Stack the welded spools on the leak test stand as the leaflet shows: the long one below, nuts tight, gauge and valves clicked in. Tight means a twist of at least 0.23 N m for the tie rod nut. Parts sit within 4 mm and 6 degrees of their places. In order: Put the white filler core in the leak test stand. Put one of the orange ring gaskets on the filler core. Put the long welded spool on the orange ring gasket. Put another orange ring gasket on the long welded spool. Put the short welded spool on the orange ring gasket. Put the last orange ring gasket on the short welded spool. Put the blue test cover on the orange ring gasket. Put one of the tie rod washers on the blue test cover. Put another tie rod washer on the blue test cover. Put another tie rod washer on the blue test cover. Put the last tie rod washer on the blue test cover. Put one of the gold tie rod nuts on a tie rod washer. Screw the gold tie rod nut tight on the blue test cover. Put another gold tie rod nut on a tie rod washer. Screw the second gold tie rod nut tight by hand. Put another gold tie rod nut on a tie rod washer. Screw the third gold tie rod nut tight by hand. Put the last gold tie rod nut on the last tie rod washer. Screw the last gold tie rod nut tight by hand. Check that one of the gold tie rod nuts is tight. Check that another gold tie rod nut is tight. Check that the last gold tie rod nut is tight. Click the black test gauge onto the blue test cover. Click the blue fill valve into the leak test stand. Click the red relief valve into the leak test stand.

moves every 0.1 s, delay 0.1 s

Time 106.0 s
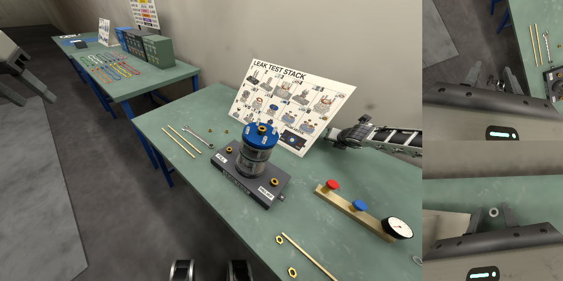C546 R641620366536571561586500449039e618540273 L402544320494596527598500521048e374516246 E500546

R500500500500500500480
hold
hold
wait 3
R500496497
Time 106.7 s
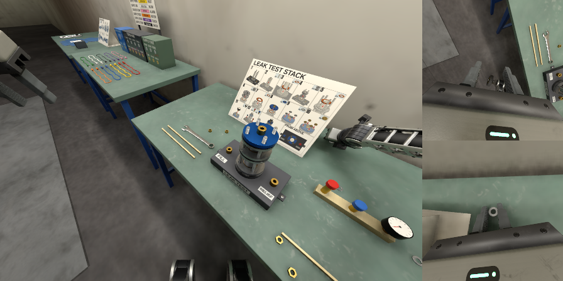C546 R641620366536571561586500449021e618540273 L402544320494596527598500521048e373516246 E500546

R501492492
R503485478500502500500
R502480464500504500500
R495472457500506500500
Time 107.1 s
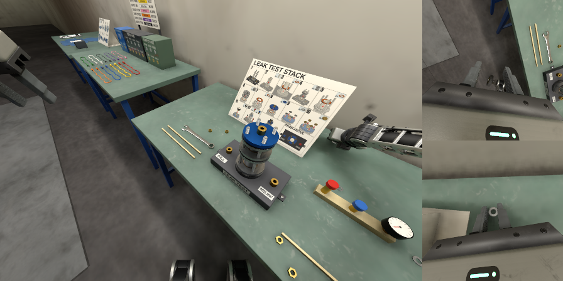C546 R642616361536571561586500448021e621537268 L402544320494596527598500521048e373516245 E500546

R485466456500506500500
R474462463500506500500
R466460471500506500500
R460460479499506500500
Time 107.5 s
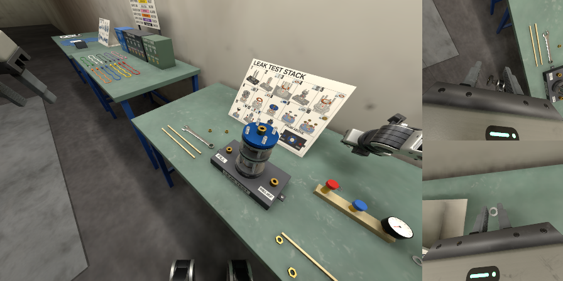C546 R634599342542570557580500440021e629533245 L402544320494596527598500521048e373516246 E500546

R456460485499507500500
R452461490499507500500
R450462494499506500500e494488526
R448464496500506500500e490482535
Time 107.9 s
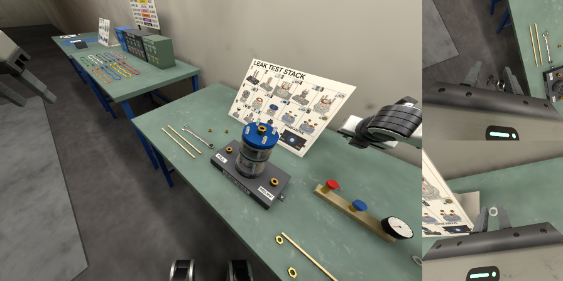C546 R617584336547570553575500434021e629531247 L402544320494596527598500521048e373516246 E500546

R447465498500507500500
R446467500499507500500
R444469501499506500500
R443471501500506500500
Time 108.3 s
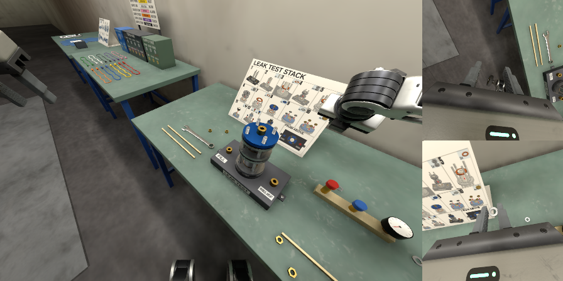C546 R594568334552571548568500427021e623523264 L402544320494596527598500521048e373516246 E500546

R442473501500506500500e458467546
R441476500499506500500e449454539
R441478499499507500500e440449531
R441483497500507500500e436451522
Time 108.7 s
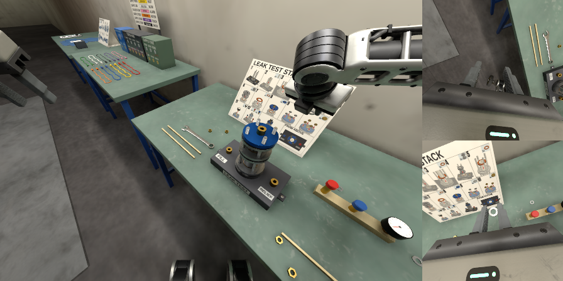C546 R565555334557571542560500420021e597503287 L402544320494596527598500521048e373516246 E500546

R440489495500506500500e432455513
R441499489500505500500e432466508
R445508484500505501500e437480505
R456518483500504501500e449492504
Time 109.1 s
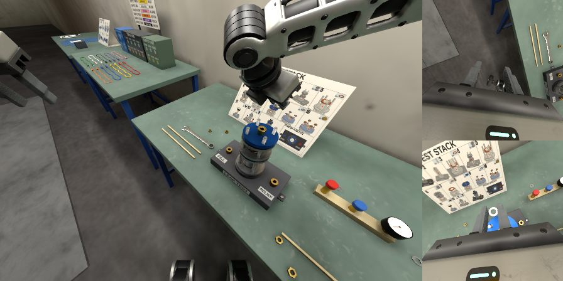C546 R539553330561570537552500415021e568488291 L402544320494596527598500521048e374516246 E500546

R469522483e463502506
R483518489e480506506
R493511495
R498506499
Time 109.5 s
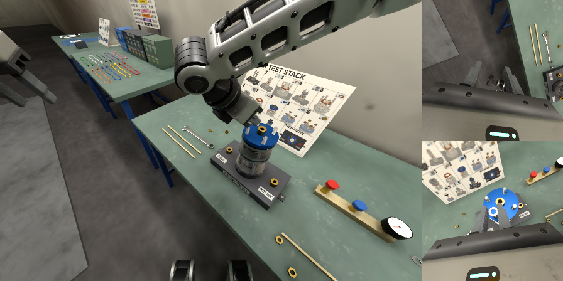C546 R528560324562570535550500413021e557489293 L402544320494596527598500521048e374516246 E500546

R500502500
hold
hold
hold
hold
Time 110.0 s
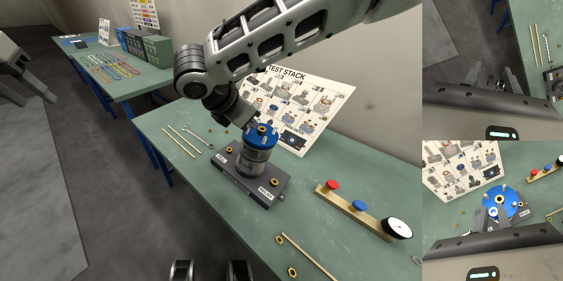C546 R527561324561571535550500413021e557490294 L402544320494596527598500521048e373516246 E500546

hold
R499501500
R499502500
R499504500
R499505500
R499505500
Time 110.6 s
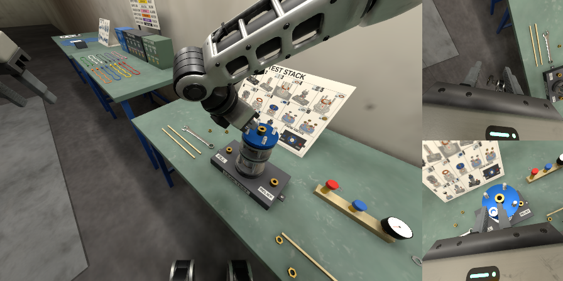C546 R527563324561571535550500413021e556490294 L402544320494596527598500521048e373516246 E500546

R500505500
R500505500
R500505500
R500505500
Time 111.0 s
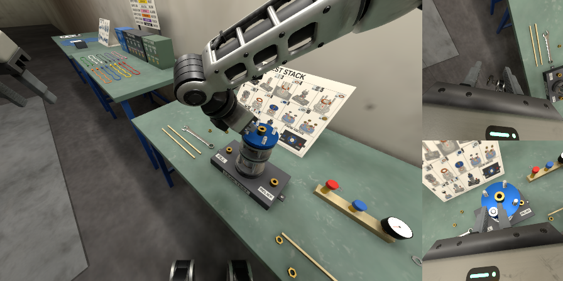C546 R526565324561571535550500413021e556491295 L402544320494596527598500521048e373516246 E500546

R500505500
R500505500
R500505500
R500505500
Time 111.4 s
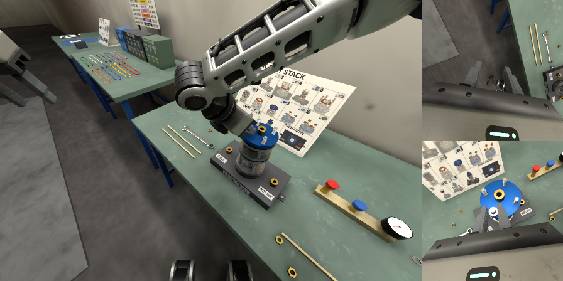C546 R527567324561571535550500413021e555493295 L402544320494596527598500521048e373516246 E500546

R500504500
R500503500
hold
hold
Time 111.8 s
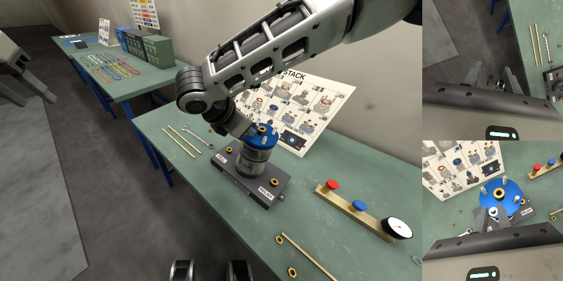C546 R527568324561571535550500413021e555493296 L402544320494596527598500521048e373516246 E500546

hold
R500500500500500500508
hold
hold
hold
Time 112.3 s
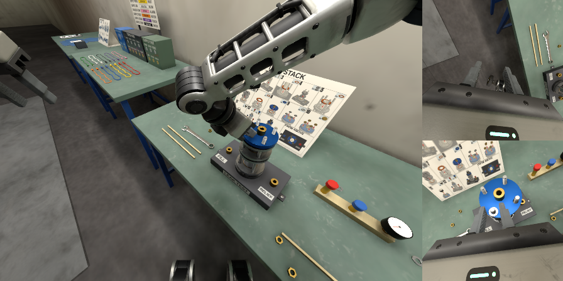C546 R527568324561571535550500413029e555494296 L402544320494596527598500521048e373516246 E500546

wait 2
R500494499
R501486499
R505476499
R511468499500501500510e515482487
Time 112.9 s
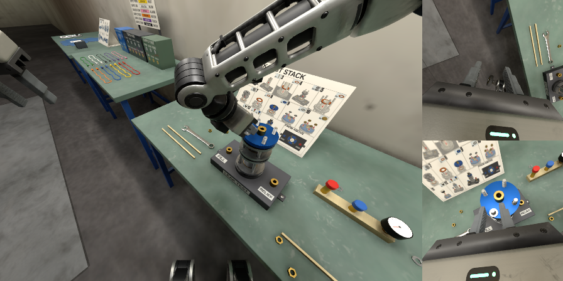C546 R527564324561571535550500413029e556492295 L402544320494596527598500521048e373516246 E500546

R526468499499501502500e532481483
R543474499497500504500e551486480
R555489500496500507500
R561505502495500509500
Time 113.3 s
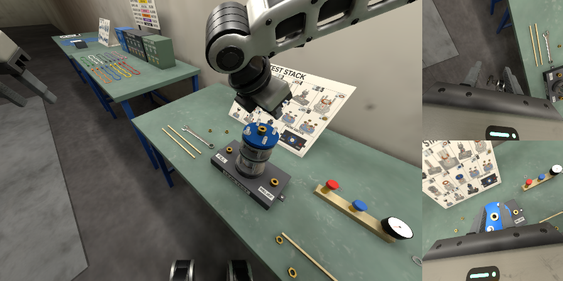C546 R541552324558575533550500413029e571485288 L402544320495596527598500521048e374516246 E500546

R561517502493500511500
R559525501493500511500e563527472
R557531500494500511500
R554534499494500512500e552544469
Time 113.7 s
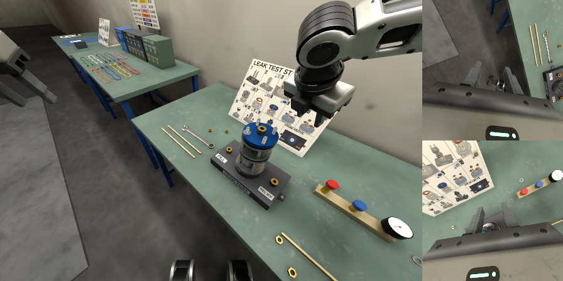C546 R568560325544586525550500413039e601493277 L402544320495596527598500521048e373516246 E500546

R552539497493501512500e547553468
R551542494493501511500e537551466
R548543491494500511500e529545462
R545545488494500511500
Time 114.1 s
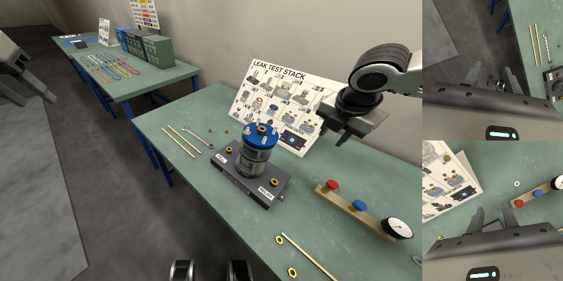C546 R591578323528595515549500413039e622514263 L402544320495596527598500521048e373516245 E500546

R541548484494500511500
R537550480494500511500
R531549475494500511500
R524546472494500511500
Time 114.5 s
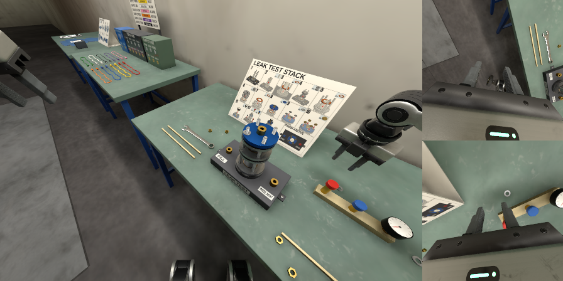C546 R609599315511599506549500413039e629528248 L402544320495596527598500521048e373516246 E500546

R515535476496500508500
R508522483498500504500
R503511492499500502500
R501503498
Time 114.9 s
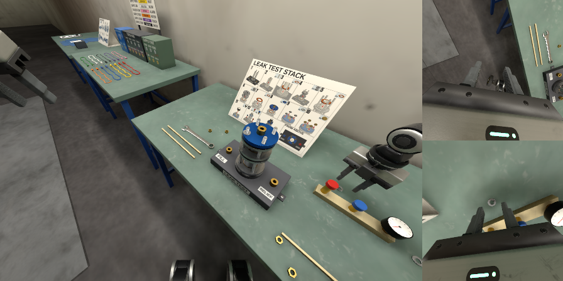C546 R615613306500600500550500413039e630533240 L402544320495596527598500521048e373516246 E500546

hold
hold
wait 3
R499505501
R499511502
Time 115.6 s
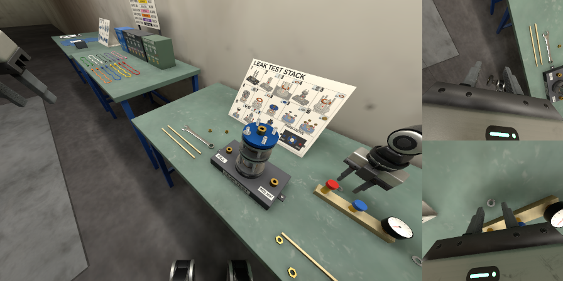C546 R615613306500600500550500413039e630533240 L402544320494596527598500521048e373516246 E500546

R499516502499500500500
R499518502
R500514501
R500507500
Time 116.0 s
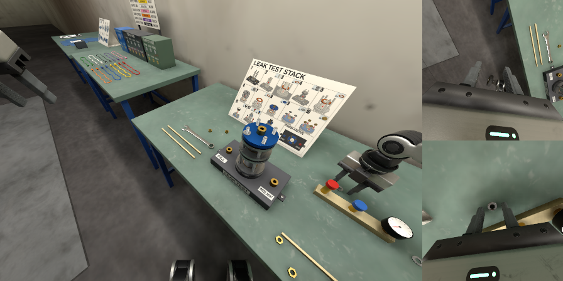C546 R614620307500600499550499413039e629532245 L402544320494596527598500521048e373516246 E500546

R500502500
R500501500
R500501500500500500480
hold
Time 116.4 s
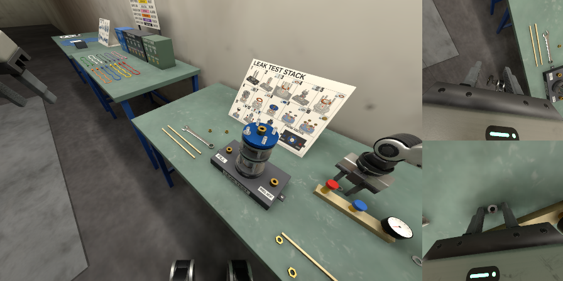C546 R614621307500600500550500413039e629532245 L402544320494596527598500521048e374516246 E500546

hold
hold
R500501500
R500501500500500500497
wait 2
R500496500
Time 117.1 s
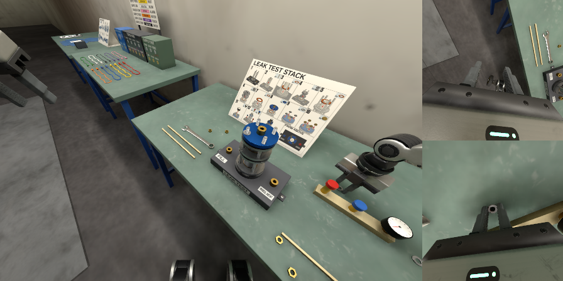C546 R614621307500600500550500413021e629532245 L402544320494596527598500521048e374516246 E500546

R499490503
R494480512
R489472521e498497513
R482465531e495495523
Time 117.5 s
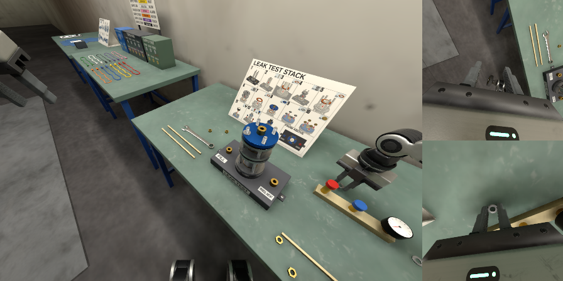C546 R613617309500600500550500413021e629532246 L402544320494596527598500521048e373516246 E500546

R475460536e492490532
R469456534500501500500e490487532
R465456528
R462455521
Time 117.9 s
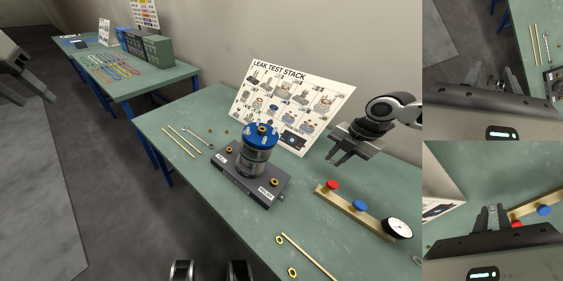C546 R603600323500600500549500413021e626528257 L402544320494596527598500521048e373516246 E500546

R459453515
R456454509
R454456503e485478520
R452459498
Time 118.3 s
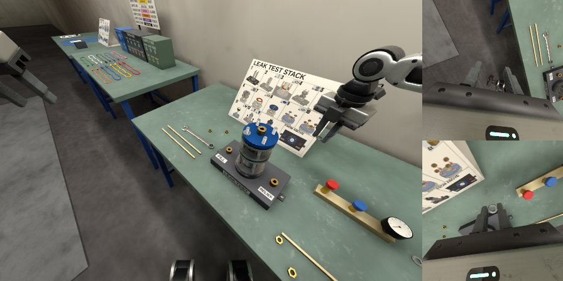C546 R584579330500600500549500413021e621521268 L402544320494596527598500521048e373516246 E500546

R450462494
R447468490
R446477488e477480520
R452492490
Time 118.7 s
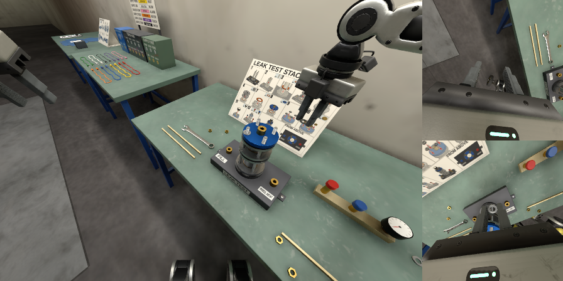C546 R562562328500600500549500413021e613512276 L402544320494596527598500521048e373516246 E500546

R461504492
R476510496
R490509499
R497505500
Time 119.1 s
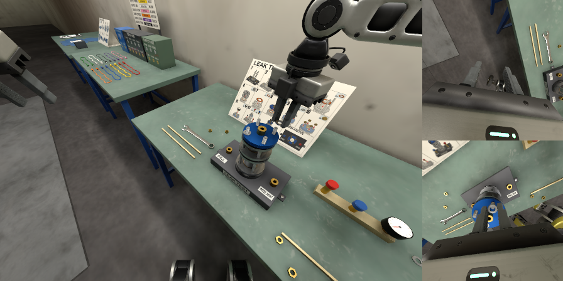C546 R545562324500600500549500413021e605508283 L402544320494596527598500521048e374516246 E500546

hold
hold
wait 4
R500501499
R501503498
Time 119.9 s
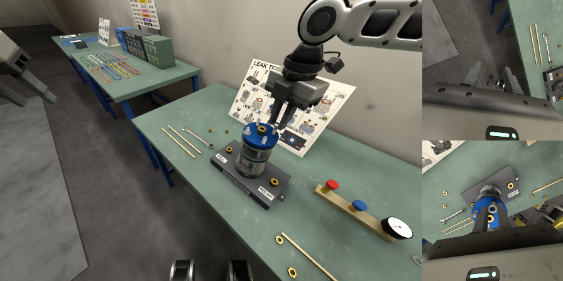C546 R544563324500600500549500413021e604509284 L402544320494596527598500521048e373516246 E500546

R501504499500500499500
R500505500
R500505500
R500505500
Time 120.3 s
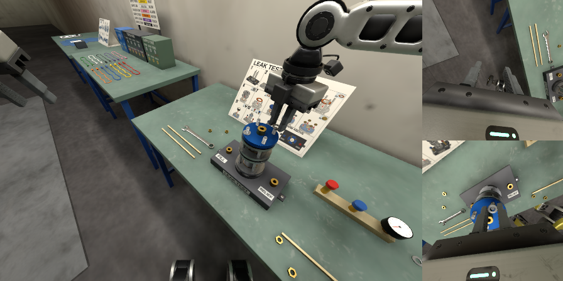C546 R544565323501600500549499413021e605509284 L402544320494596527598500521048e373516246 E500546

R500505500
R500506500
R500506500
R500506500
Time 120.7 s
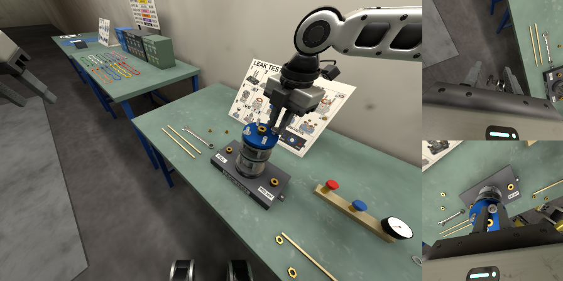C546 R544567324501600500549500413021e605510284 L402544320494596527598500521048e373516246 E500546

R500505500
R500505500
R500504500
hold
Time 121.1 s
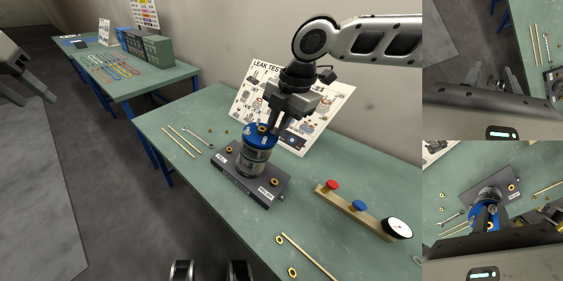C546 R544569323501600500549499413021e605511285 L402544320494596527598500521048e373516246 E500546

hold
hold
R500500500500500500508
hold
hold
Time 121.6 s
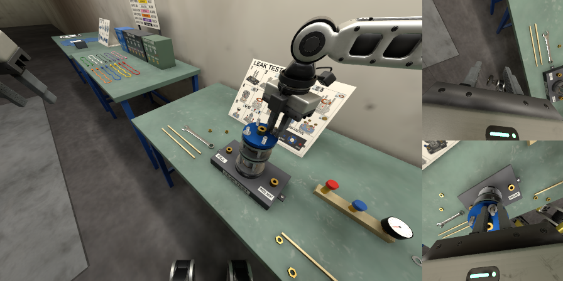C546 R544570323501600500549499413029e605512285 L402544320494596527598500521048e373516246 E500546

hold
hold
R500494500
R501487500e500492497
R506477501500498499500e501488494
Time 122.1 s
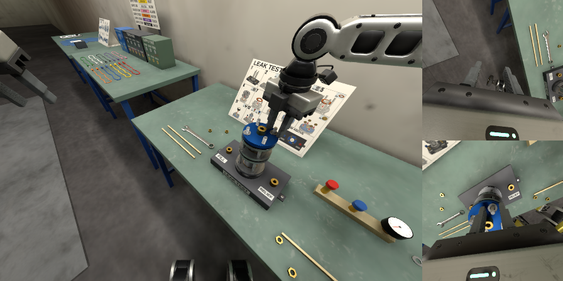C546 R544568323501600500549500413029e605511285 L402544320494596527598500521048e373516246 E500546

R514469504501495498510
R529469510504489495500
R544478515506482492500
R549499517508478491500
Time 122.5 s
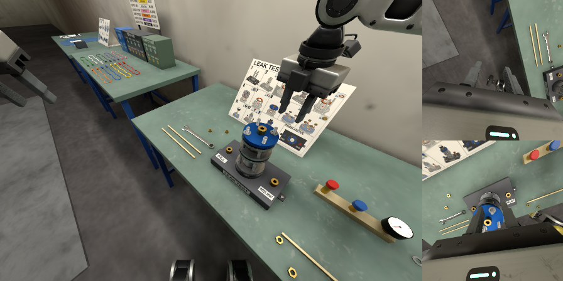C546 R554556327506600505560500420039e607507281 L402544320495596527598500521048e374516246 E500546

R547522517509476491500e522515480
R537544514510474491500e522521480
R525556511512474492500e519525482
R514561508512476493500
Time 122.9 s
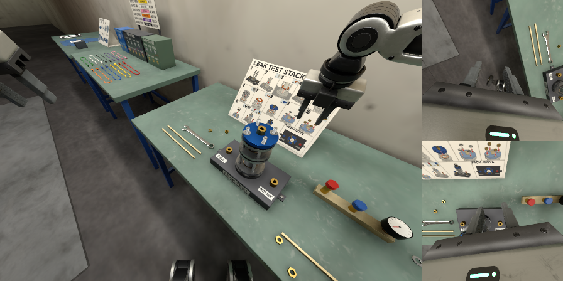C546 R572568334514596523585500447039e616513272 L402544320495596527598500521048e373516246 E500546

R508559506512478495500
R503546504509483497500
R501529501505490499500
R499514500503496500500
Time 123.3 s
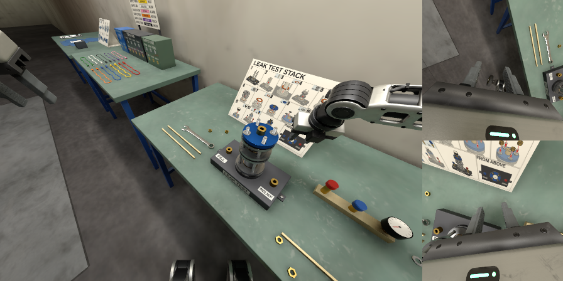C546 R576591336511591541597500475039e622525266 L402544320495596527598500521048e373516246 E500546

R499505500501499500500
hold
hold
B500500499
B500500494
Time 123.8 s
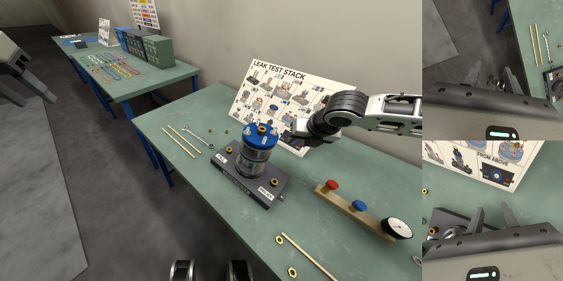C546 R576593336510590542597500476039e622526266 L402544320494596527598500521048e373516246 E500546

B500500484
B500500473
R501500500 L501500501 B500500462
R502500499 B500500453
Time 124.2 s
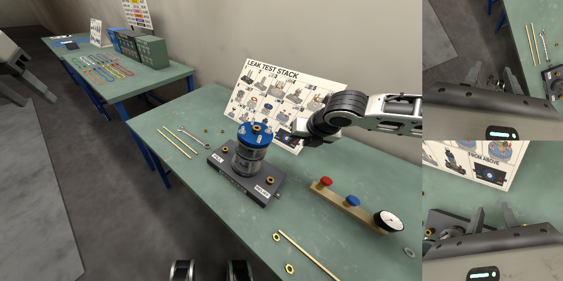C546 R576593336510590542597500476039e622526266 L402544320495596527598500521048e374516246 E500546

B500500444
L501500500 B500500437
B500500431
B500500427
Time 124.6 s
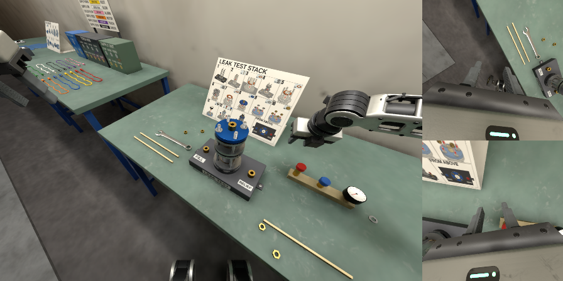C546 R576593336510590542597500476039e624526262 L402544320495596526598500521048e374516249 E500546

B500500424
B500500424
B500500425
B500500427
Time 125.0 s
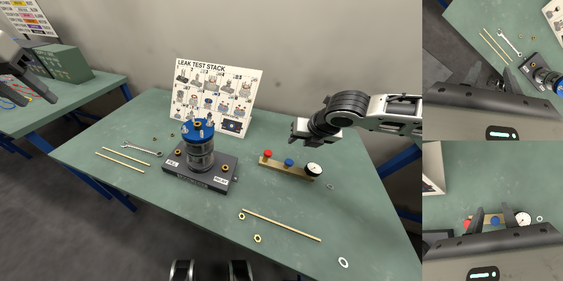C546 R576593336510590542597500476039e622526266 L402544320494596526598500521048e374516246 E500546

B500500431
B500500437
B500500445
B500500453
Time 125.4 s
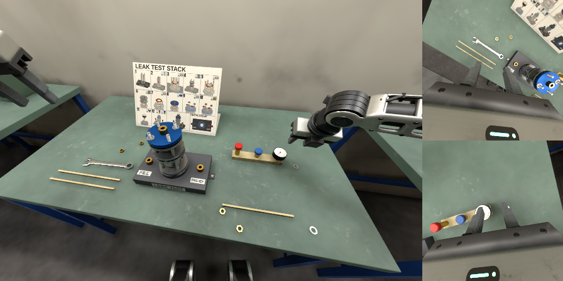C546 R576593336510590542597500476039e622526266 L402544320494596526598500521048e374516246 E500546

B500500463
B500500473
R499500500 L499500499 B500500484
R498500501
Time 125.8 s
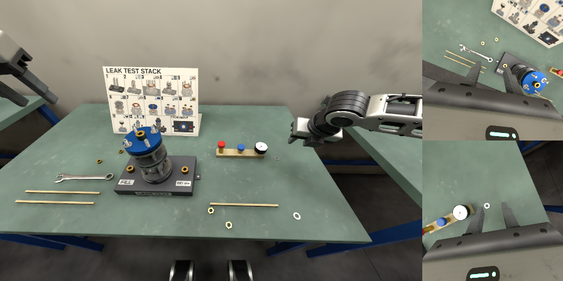C546 R576593336510590542597500476039e622526265 L402544320494596526598500521048e374516246 E500546

hold
L499500500
R501500500
hold
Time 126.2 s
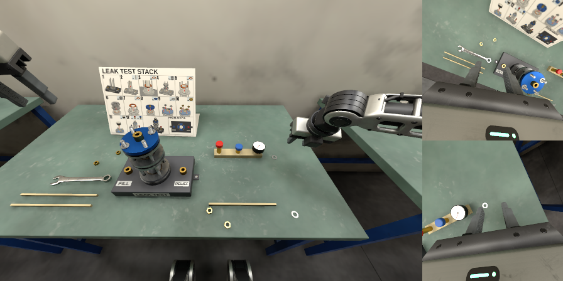C546 R575593336510590542597500476039e622526266 L402544320494596527598500521048e374516246 E500546

hold
R494506504501500500500
R487514509503501499500
R483524513505501498500
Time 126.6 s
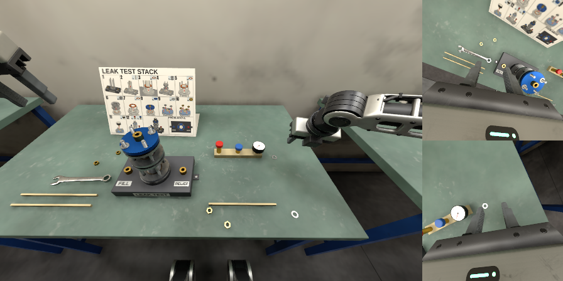C546 R575594337510590542597500476039e621526268 L402544320494596527598500521048e373516246 E500546

R482531514505501498500
R487532509504501499500
R493528504
R498520501
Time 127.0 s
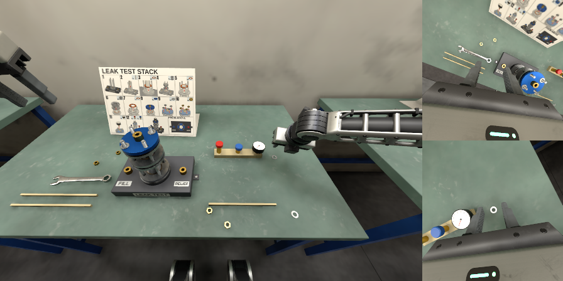C546 R568606342513587548597499474039e615530277 L402544320494596527598500521048e374516245 E500546

R500513500
hold
hold
hold
